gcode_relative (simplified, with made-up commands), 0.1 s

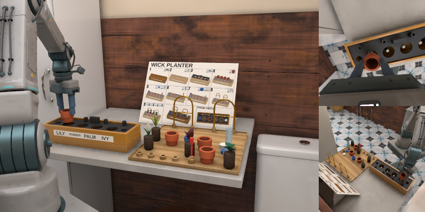R 405 376 120, 1 0 -100, 21 -98 0, 48. Camera -190 -641 427, 72 65 -25, 67 -75 -2

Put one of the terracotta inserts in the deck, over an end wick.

G91 G1 X0.0 Y0.2 Z-2.2 A0.0 B0.0 C0.0 S37.8
